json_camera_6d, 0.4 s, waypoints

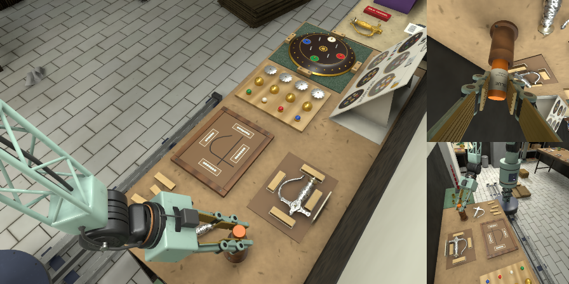R 64 226 764, 77 25 59, -17 -81 57, 31. Base. Camera 1666, 0 -58 -82
{"arm": {"position": [0.064, 0.226, 0.764], "rotation": [-0.617, 0.537, 0.575, -0.171, -0.805, 0.568], "gripper": 0.031}, "base": [0.000, 0.000, 0.000]}

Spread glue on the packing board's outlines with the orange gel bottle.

{"arm": {"position": [0.064, 0.226, 0.765], "rotation": [-0.618, 0.536, 0.574, -0.171, -0.805, 0.568], "gripper": 0.050}, "base": [0.000, 0.000, 0.000]}
